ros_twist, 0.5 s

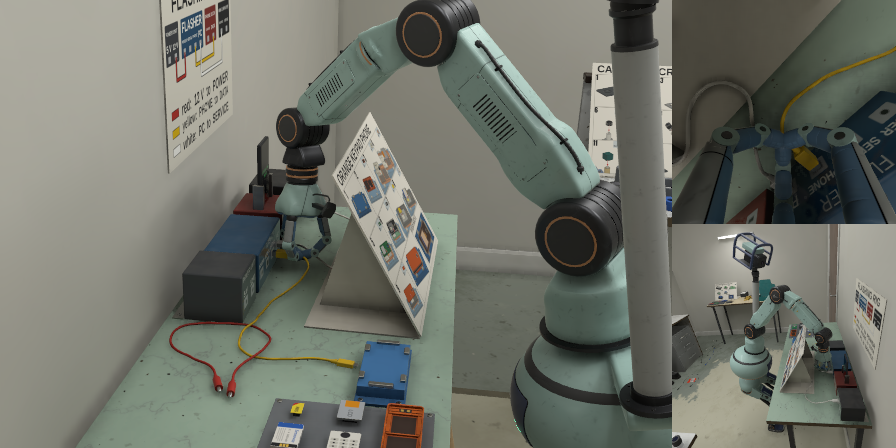R 436 -224 820, -1 12 -99, 97 24 2, 0, tips 0 -6 132, 5 3 132, -6 2 131. Base. Camera 179 1260 1472, 12 -93 -36, -99 -14 2

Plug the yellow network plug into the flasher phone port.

twist: {linear: {x: 0.025, y: 0.004, z: 0.000}, angular: {x: -0.01, y: -0.09, z: -0.36}}
gripper: {position: 0.011}
thumb: {thumb_x: 0.000, thumb_y: 0.000, thumb_z: 0.000}
index: {index_x: 0.000, index_y: -0.001, index_z: -0.002}
middle: {middle_x: 0.000, middle_y: 0.000, middle_z: 0.000}
cmd_vel: {linear: {x: 0.000, y: 0.000}, angular: {z: 0.000}}
